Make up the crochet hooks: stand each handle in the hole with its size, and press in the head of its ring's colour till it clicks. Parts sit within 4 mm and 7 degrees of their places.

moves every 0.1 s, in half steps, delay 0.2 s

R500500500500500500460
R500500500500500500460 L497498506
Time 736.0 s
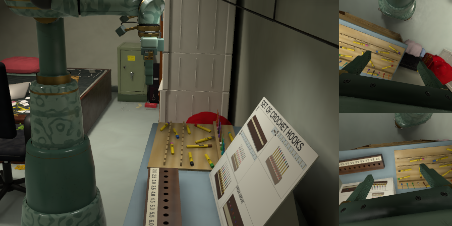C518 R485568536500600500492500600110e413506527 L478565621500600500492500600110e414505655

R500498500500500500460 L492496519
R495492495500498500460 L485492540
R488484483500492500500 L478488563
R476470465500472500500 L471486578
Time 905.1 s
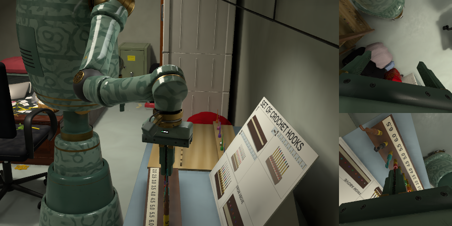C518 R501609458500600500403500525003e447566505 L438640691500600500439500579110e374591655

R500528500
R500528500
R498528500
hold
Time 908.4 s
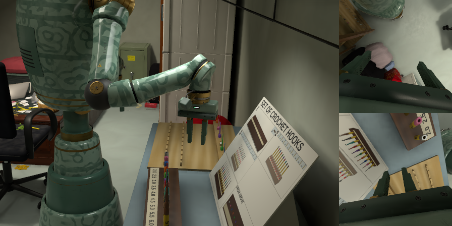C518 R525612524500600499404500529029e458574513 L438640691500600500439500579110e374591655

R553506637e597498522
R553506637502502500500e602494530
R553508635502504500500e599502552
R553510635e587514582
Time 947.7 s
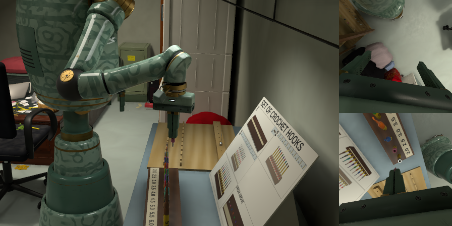C518 R503604505500600501403500525001e432566510 L438640691500600500439500579110e374591655

R492510481e497510512
R497506494
hold
hold
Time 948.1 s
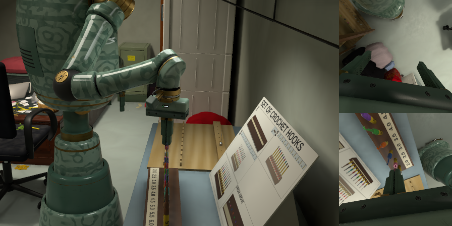C518 R500605499500600500403500525001e431568512 L438640691500600500439500579110e374591655

hold
R500506500
R500514500
R500518500
R500520500
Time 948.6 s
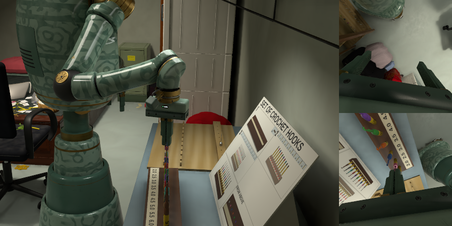C518 R500606499500600500403500525001e431569513 L438640691500600500439500579110e374591655

R500522500
R500526500
R500526500e507520525
R500524500e505520524
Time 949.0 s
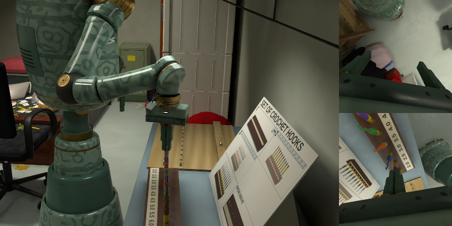C518 R500610499500600500403500525001e432572517 L438640691500600500439500579110e374591655

R500522500e504516518
R500520500e502510514
R500512498e499504508
R500504498e498500500
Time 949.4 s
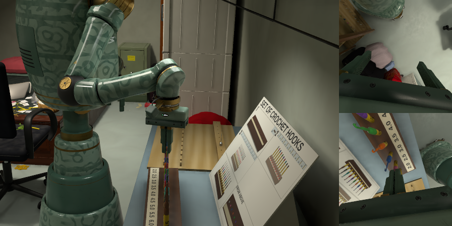C518 R500612499500600499403501525001e432573518 L437640691500600500439500579110e374591655

R500496500e497496494
R500490500e499494492
R500488500
hold
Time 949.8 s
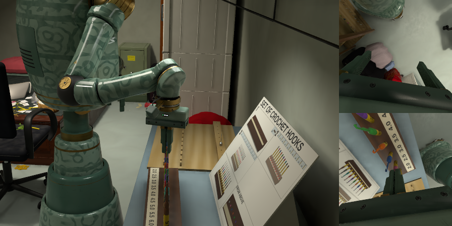C518 R500611499500600500403500525001e432572517 L438640691500600500439500579110e374591655

hold
hold
R500504500
R500510500
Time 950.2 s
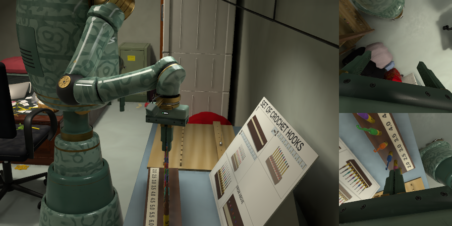C518 R500610499500600500403500525001e432572516 L438640691500600500439500579110e374591655

R498518500
R500520500
R498522500
R500526500
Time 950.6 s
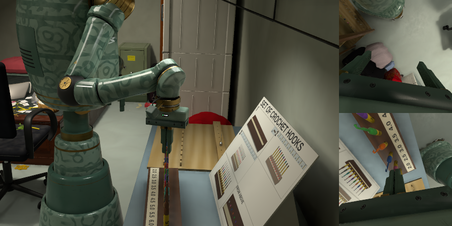C518 R500612499500600500403500525001e432573518 L438640691500600500439500579110e374591655

R500528500
R500526500
R498516500
R498506500e501504506
R500496500
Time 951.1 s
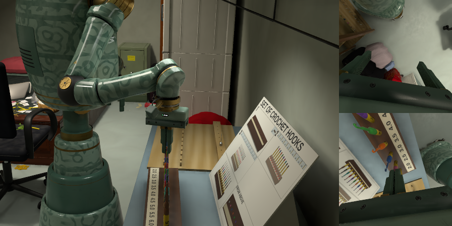C518 R500612499500600499403501525001e432573518 L437640691500600500439500579110e374591655

R500488500
hold
hold
R500498500
